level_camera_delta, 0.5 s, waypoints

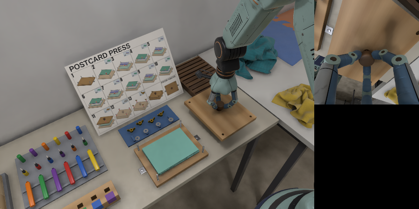R 181 677 590, 0 100 0, 85 1 53, 26, tips 0 -20 146, 17 10 146, -19 12 147. Base. Camera 1559, -6 75 66, 100 8 0

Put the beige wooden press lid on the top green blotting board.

R469471478500473500485t500515493i481489489m521487489 B500500500
